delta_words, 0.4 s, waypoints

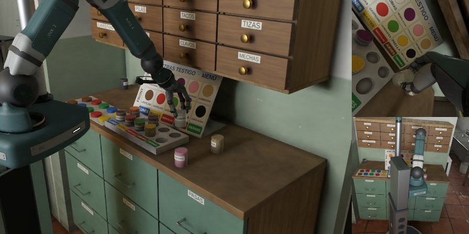R 13 511 1294, 17 98 -13, 61 0 79, 37, tips 15 22 124, 22 74 125, 4 73 125. Base. Camera 1500, 0 38 92, 100 0 0

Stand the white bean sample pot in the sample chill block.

R left 73 up 8 away 81 ccw 11 close 15t502527492i499481495m500492498 B500500500
